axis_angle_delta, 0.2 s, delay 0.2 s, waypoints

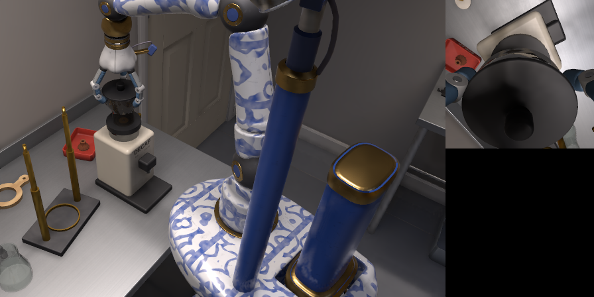R 479 48 340, 0 -1 -100, -67 74 -1, 84, tips 0 -53 147, 44 27 146, -40 23 147. Base. Camera -325 655 1073, 44 -60 -67, -74 -67 11

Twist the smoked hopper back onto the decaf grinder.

position: 0.1 -0.1 -0.6; rotation: 0.13 -0.38 0.92 1.3; gripper: 7.0; thumb: 0.0 1.4 -0.1; index: -1.8 -1.2 -0.3; middle: 1.9 -1.1 -0.4
base: 0.0 0.0 0.0
